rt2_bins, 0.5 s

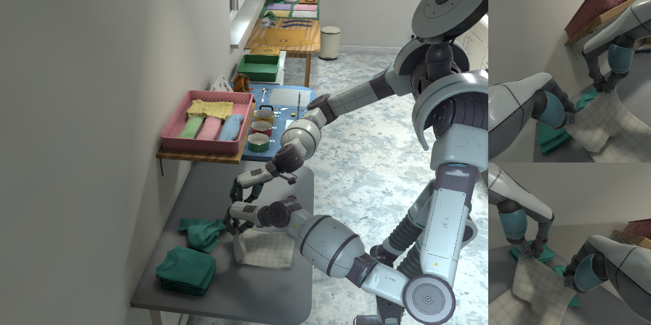R 659 122 910, 30 19 -93, 91 24 34, 0, tips 19 46 154, 30 62 155, 5 61 155. L 654 239 907, 30 -19 -94, -91 23 -34, 0, tips 19 -49 154, 31 -63 155, 6 -62 154. Base. Camera 456 1285 1892, 13 -82 -56, -99 -15 -1

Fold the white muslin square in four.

0 107 125 114 129 117 128 255 128 128 128 128 128 128 128 128 128 107 125 115 128 118 128 255 128 128 128 128 128 128 128 128 128 128 128 128
